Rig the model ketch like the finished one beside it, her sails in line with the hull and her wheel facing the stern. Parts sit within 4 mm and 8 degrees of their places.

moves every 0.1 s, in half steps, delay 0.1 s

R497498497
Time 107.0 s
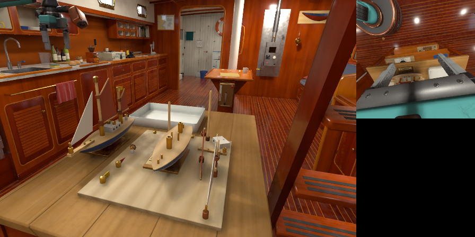C520 R366511496500600500519500598110

B501502500
B505508500
B510516500
B515525500
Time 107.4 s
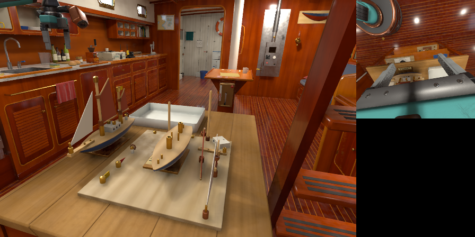C520 R368510497500600500519500598110

B520533500
B524540500
B528547499
B531552499
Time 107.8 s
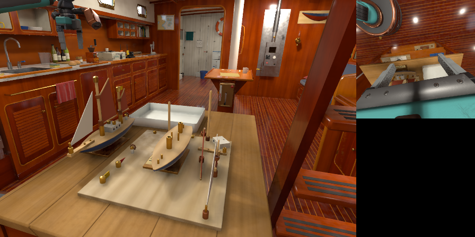C520 R379511509500600500519500598110

B534557499
B536560500
B537563500
B538563500
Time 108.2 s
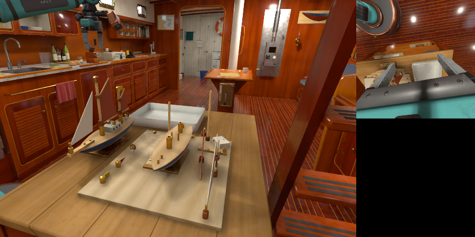C520 R397511529500600500519500598110

B538563499
R497496497 B537562499
B536560500
B534557500
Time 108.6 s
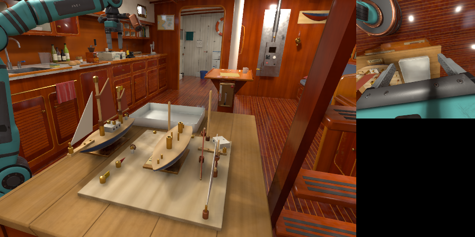C520 R417511551500600500519500598110

B531552500
B527546499
B524539500
B520532500
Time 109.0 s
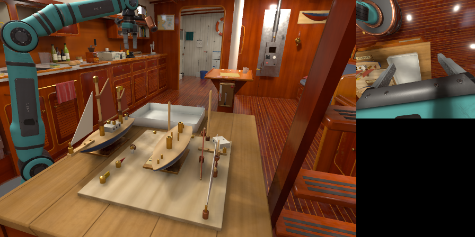C520 R433511569500600500519500598110

B515525500
B509517500
B504508500
hold
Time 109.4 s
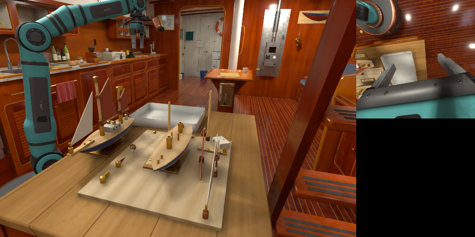C520 R440511577500600500519500598110

hold
R513492485500494500500 B500500500
R531488469498484499460
R557480438500472497460
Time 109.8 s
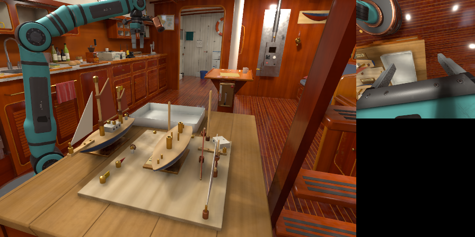C520 R441510576500600500518500598110

R575478412501464496460
R589478395501458496473
R596480387499454494500
R597482386499452494500
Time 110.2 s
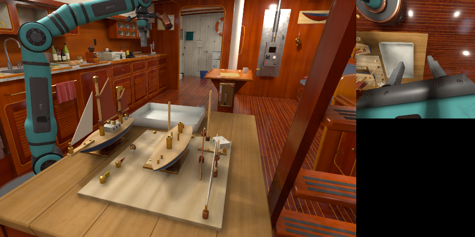C520 R453507564501600500499500600060

R597484383499452494500
R597486383501452493500
R597488383501452493500
R595490381501452493500
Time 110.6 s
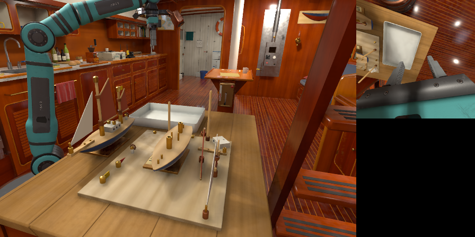C520 R468505546504600501473500596060

R595492381502452494500
R595496381502452494500
R594498380502452494500
R592500379501452496500
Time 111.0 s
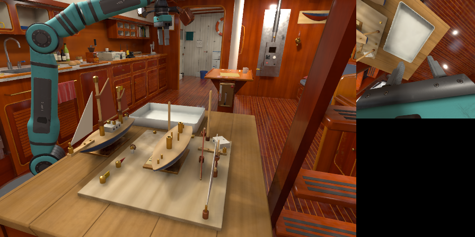C520 R483504528506600504449499586060

R592502379501452496500
R590504378501452496500
R590508378504452495500
R588512378504452495500
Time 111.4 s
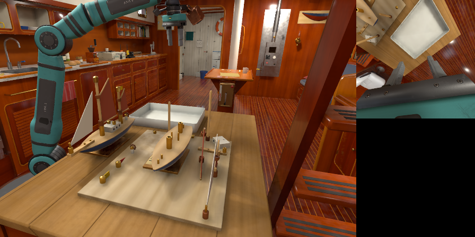C520 R498505509507600507428500570060

R588516378504452495500
R586522379503452497500
R584526380504452498500
R584532380504452498500
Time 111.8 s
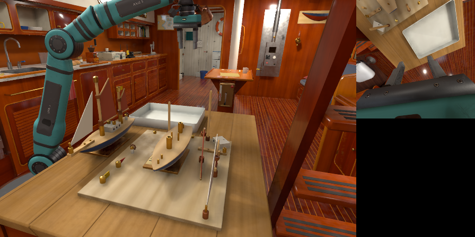C520 R512508490506599511413500549060

R581540380504452498500
R578548380504452498500
R575556383504452498500
R572566388504452498500
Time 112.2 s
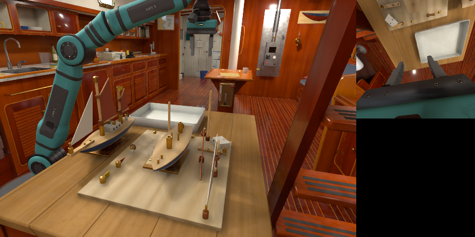C520 R525514472504599515403500524060

R567576394504452498500
R561588400504452501500
R555600408504452501500
R548614420504452501500
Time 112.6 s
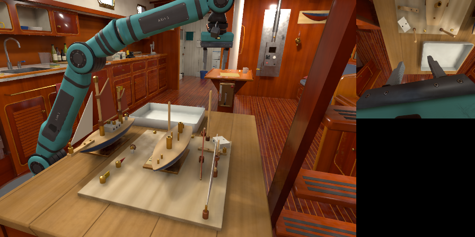C520 R536526455500598518400500498060

R540624432504454501500
R530632447503462500500
R523640459502472501500
R516644474500484500500
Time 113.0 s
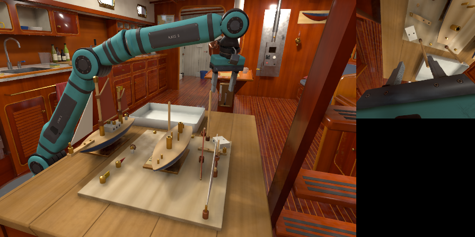C520 R542546445495598520403500475060

R509646486
R503644497
R499640504
R497622510
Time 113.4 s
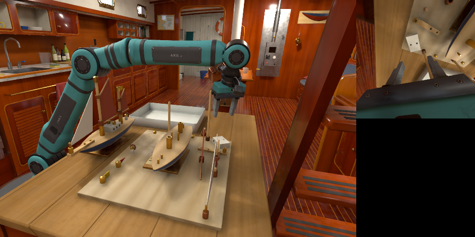C520 R544569442494598520405500470060

R495602512
R495578512
R494558511
R496536507
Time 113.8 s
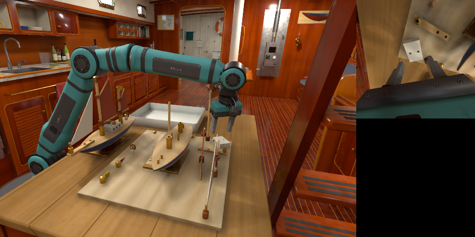C520 R544586444494598520405500470060

hold
hold
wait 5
R496494502
hold
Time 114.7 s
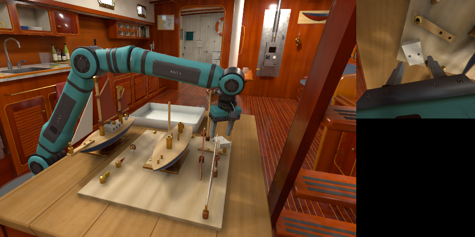C520 R544589444494598520405500470060

hold
hold
R499498502
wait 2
R500508503
R501518506
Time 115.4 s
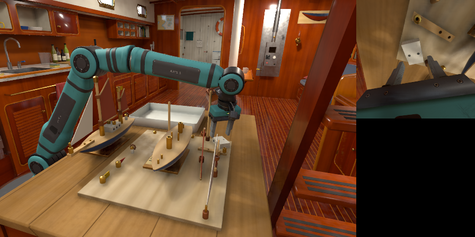C520 R543589445494598520405500470060

R498530509
R497536510
R495534509
R496528507
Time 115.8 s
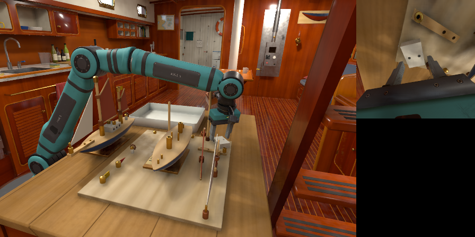C520 R543594446494598520405500470060

hold
hold
hold
hold
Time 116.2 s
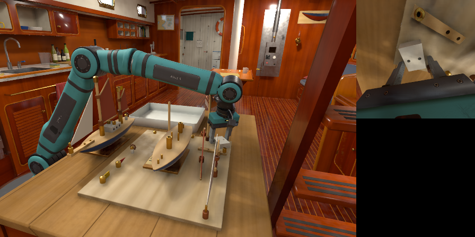C520 R543597447494598520405500470060

R498498499500498500479
hold
hold
hold
hold
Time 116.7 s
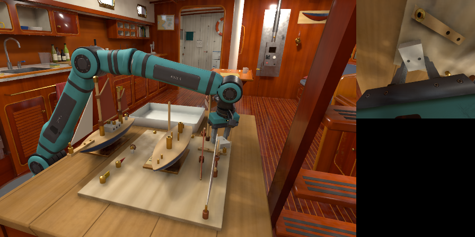C520 R543597446494598520405500469043

R499498502500500500495
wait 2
R499478502500502500500
R500452500500506500500
R505414494500512500500
R508386484498520499500
R511368468498526499500
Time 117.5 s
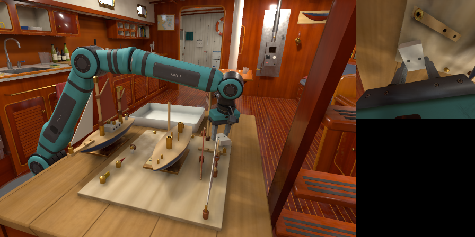C520 R543592446494598520404500471043

R504366451497530500500
R477380437497532500500
R445402426497532500500
R410428423498532499500
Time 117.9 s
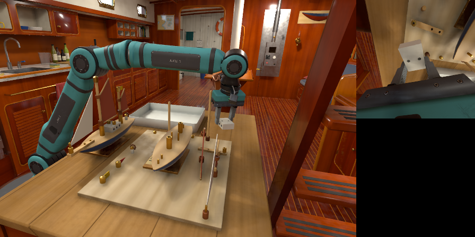C520 R544572440497598520401500486043

R385448429498530499500
R370472437500530500500
R364488448500530500500
R364502455502532501500
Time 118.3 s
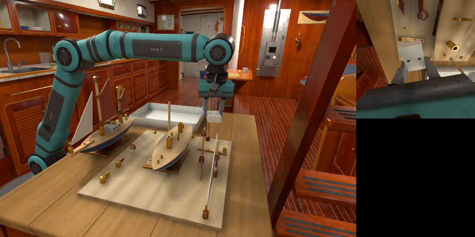C520 R529563429501598519400500503043

R366514462500530500500
R382524470502528501500
R401534478500522500500
R433536487500518500500
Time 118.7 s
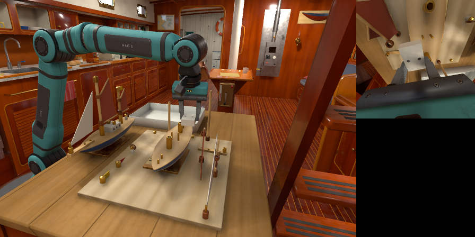C520 R509564422504598520402500519043

R459534493500512500500
hold
R492510501
hold
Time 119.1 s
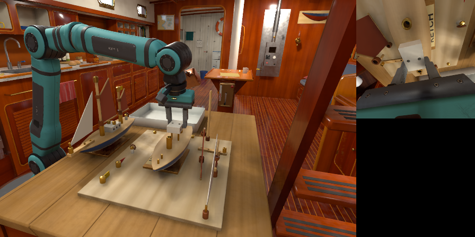C520 R500570420505598520404500527043

hold
hold
hold
R497504500
R497510500
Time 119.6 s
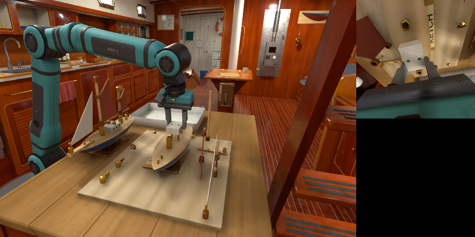C520 R500570420505598520404500527043

R497514500
R499518502
R499526502
R499536502
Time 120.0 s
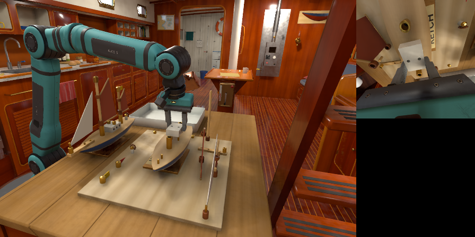C520 R500573420506598520404500527043

R499538502
R499530502
hold
hold
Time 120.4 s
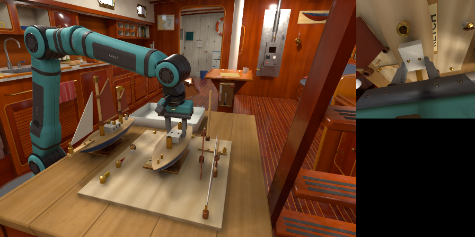C520 R500579420505598520404500527043

R499500502
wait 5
R499500502
hold
hold
R499500502500500500517
hold
hold
hold
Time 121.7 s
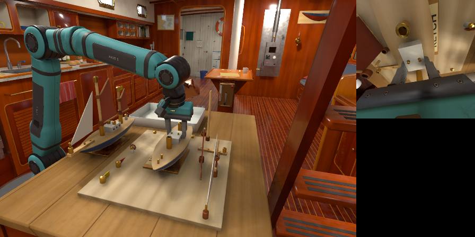C520 R500579420506598520404500527043

hold
hold
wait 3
R497474497
R495452493500502500500
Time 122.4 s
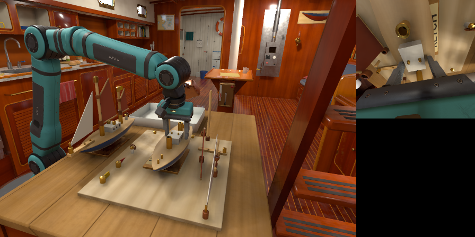C520 R500580420506598520404500527060

R492432494
R487428500499506502468
R475436531496516502500
R459448565493526502500
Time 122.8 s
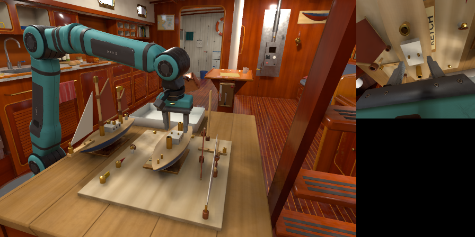C520 R499572419506598520404500529046

R444464599490538502500
R434480621489544504500
R430498632489548507500
R431516635489548507500
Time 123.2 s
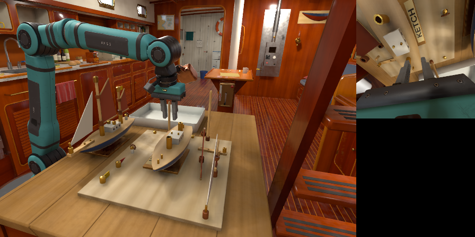C520 R492565431507599514410500544028

R433536631489550507500
R438554625491550508500
R443576614491550508500
R453592598492548509500
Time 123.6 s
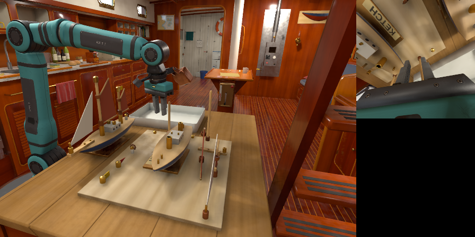C520 R482570452506600507425500567028

R462598575494542508500
R472594552494536508500
R483576530496528505500
R490556515497520503500
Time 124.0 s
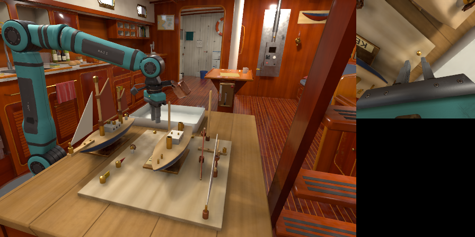C520 R476584465502600501444500583028

R495532506
hold
hold
hold
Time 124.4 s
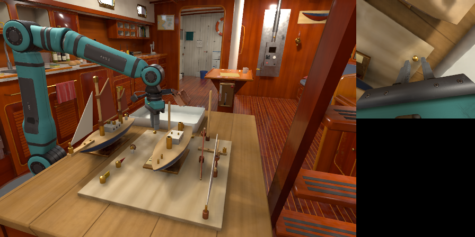C520 R475592467500600500451500587028

hold
hold
hold
R497496497
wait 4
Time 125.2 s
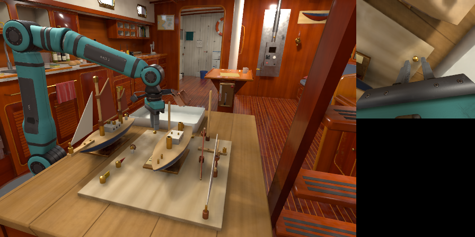C520 R475592467500600500451500587028

R500512500
R498524499
R498532499
R497528500
R499518502
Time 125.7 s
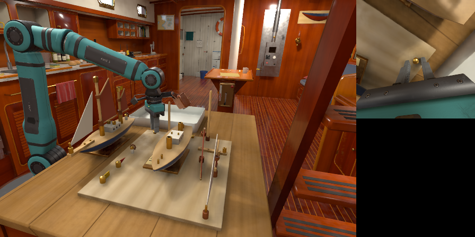C520 R475595467500600500451500587028

hold
hold
hold
R498498499500500500484
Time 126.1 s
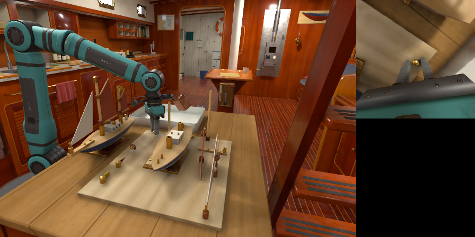C520 R475597467500600500451500587028

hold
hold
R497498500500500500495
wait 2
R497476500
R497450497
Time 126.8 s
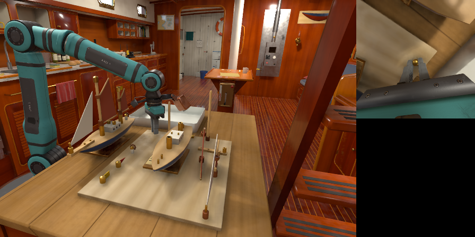C520 R475597467500600500451500587015

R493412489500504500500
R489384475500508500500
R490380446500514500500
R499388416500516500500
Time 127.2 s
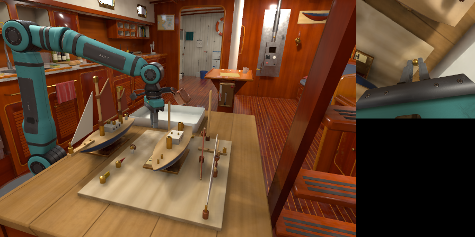C520 R474587466500600500452500588016

R516414389500518500500
R533438372499518502500
R549460365499518502500
R561474363499518502500
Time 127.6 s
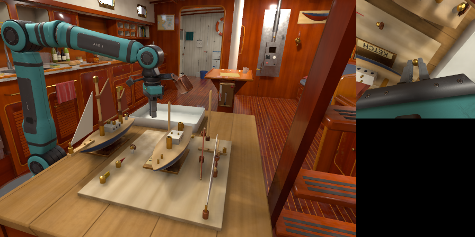C520 R476572451500600501461499592015

R571484367500518500500
R574490372498516499500
R572498388498514499500
R564504407498512499500
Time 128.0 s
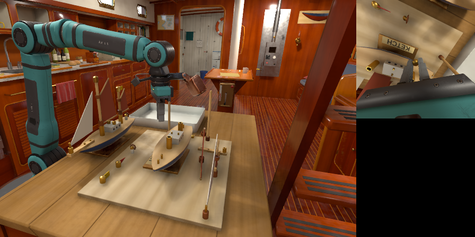C520 R486569430500600501470499595015

R546510434498510499500
R531514456
R516510477
hold
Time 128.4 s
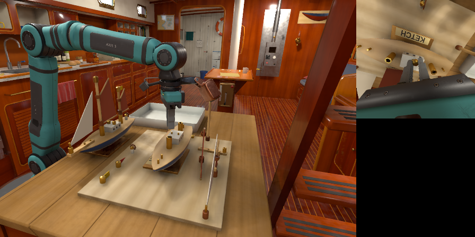C520 R495570417500600501475499597015

R501500498
hold
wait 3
R499498504
hold
